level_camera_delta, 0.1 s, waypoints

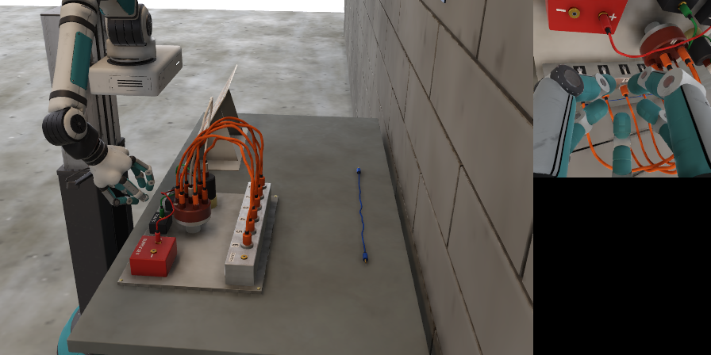R -297 622 1247, 46 79 40, 52 -61 60, 30, tips 0 -23 147, 21 -7 147, 14 18 147, -14 18 146, -22 -7 146. Base. Camera 832, 0 42 91, 100 0 0

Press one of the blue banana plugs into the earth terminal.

R498498504500500500499t500500500i499500500m500500500r500500500l500500500 B512477500
